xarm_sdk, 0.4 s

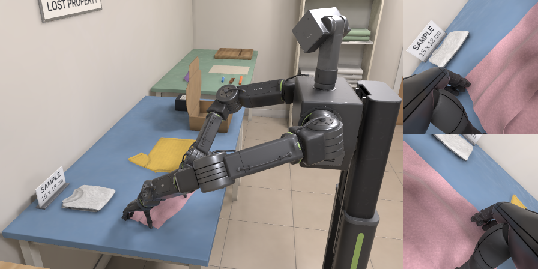R 568 -53 11, 1 -1 -100, 94 -33 1, 81, tips 12 -10 103, 18 89 104, 3 91 105, -11 90 102, -24 88 86. L 647 143 11, 2 0 -100, -90 43 -2, 81, tips 13 11 103, 18 -90 104, 3 -90 105, -10 -89 102, -23 -87 86. Base. Camera 247 1091 821, 16 -89 -42, -98 -17 -1
right.set_servo_cartesian([567.9, -52.6, 11.3, 179.2, 0.3, 70.8])
right.set_gripper_position(850)
right.move_thumb(12.4, -10.3, 103.1)
right.move_index(17.8, 88.6, 104.4)
right.move_middle(3.2, 91.2, 104.9)
right.move_ring(-10.6, 89.7, 102.4)
right.move_little(-23.8, 87.8, 85.8)
left.set_servo_cartesian([647.2, 143.1, 11.0, -179.1, 0.2, -115.4])
left.set_gripper_position(850)
left.move_thumb(12.5, 10.6, 102.9)
left.move_index(17.7, -89.5, 104.1)
left.move_middle(3.2, -89.7, 105.3)
left.move_ring(-10.5, -89.5, 102.5)
left.move_little(-23.0, -87.0, 86.2)
base.move(0.0, 0.0, 0.0)

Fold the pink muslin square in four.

right.set_servo_cartesian([563.3, -51.2, 9.6, 179.4, 0.3, 70.7])
right.move_thumb(12.4, -10.7, 103.7)
right.move_index(17.7, 88.8, 104.7)
right.move_middle(4.2, 88.3, 105.7)
right.move_ring(-10.5, 89.7, 102.5)
right.move_little(-23.8, 87.8, 85.9)
left.set_servo_cartesian([642.1, 145.1, 8.8, -179.2, 0.1, -115.4])
left.move_thumb(12.6, 10.1, 103.6)
left.move_index(17.6, -89.6, 104.3)
left.move_middle(3.3, -90.1, 105.3)
left.move_ring(-10.4, -89.7, 102.4)
left.move_little(-23.2, -88.2, 85.5)
base.move(0.0, 0.1, 0.0)
